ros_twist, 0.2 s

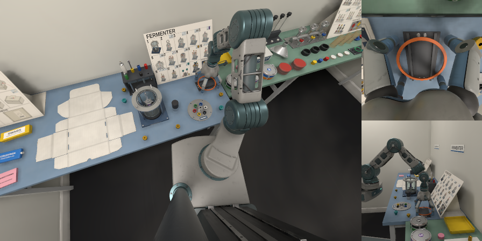R 593 -58 22, 0 0 -100, -87 49 0, 140, tips 0 -79 158, 79 0 158, 0 79 158, -79 0 158. Base. Camera -1 159 756, 40 -2 -92, -6 -100 0

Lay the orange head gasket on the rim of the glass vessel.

twist: {linear: {x: 0.000, y: 0.000, z: 0.000}, angular: {x: 0.00, y: 0.00, z: 0.00}}
gripper: {position: 0.117}
thumb: {thumb_x: 0.000, thumb_y: 0.061, thumb_z: 0.000}
index: {index_x: -0.055, index_y: 0.000, index_z: 0.002}
middle: {middle_x: 0.000, middle_y: -0.057, middle_z: 0.000}
ring: {ring_x: 0.062, ring_y: 0.000, ring_z: 0.000}
cmd_vel: {linear: {x: 0.000, y: 0.000}, angular: {z: 0.00}}
